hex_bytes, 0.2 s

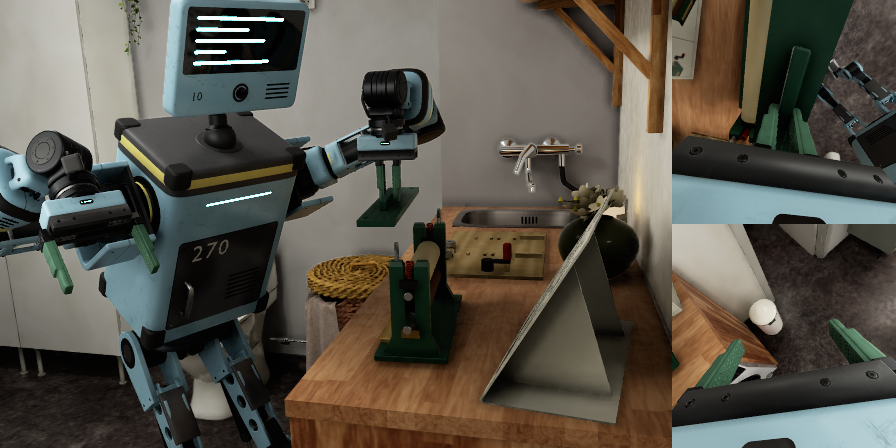R -322 241 884, 45 71 -54, -77 0 -64, 110. L 93 232 1310, 0 100 0, -97 0 24, 16. Base. Camera 1381, -1 21 98, 100 6 0

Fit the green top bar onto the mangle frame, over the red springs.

80080080080080080000081B7D080A800800800EE2800800800
